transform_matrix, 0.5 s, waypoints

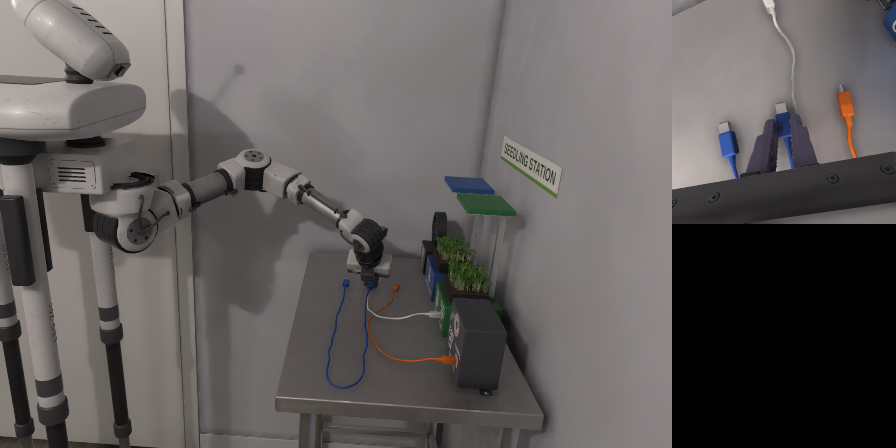R 817 205 21, 15 57 -81, 97 -25 0, 16. Camera 657 -1081 612, 4 95 -32, 100 -2 5
matrix: 0.202 0.968 0.147 0.817 0.780 -0.250 0.573 0.205 0.592 -0.001 -0.806 0.021; gripper: 0.016

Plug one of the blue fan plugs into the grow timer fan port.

matrix: 0.352 0.900 0.258 0.819 0.730 -0.437 0.526 0.192 0.586 0.003 -0.810 0.056; gripper: 0.000
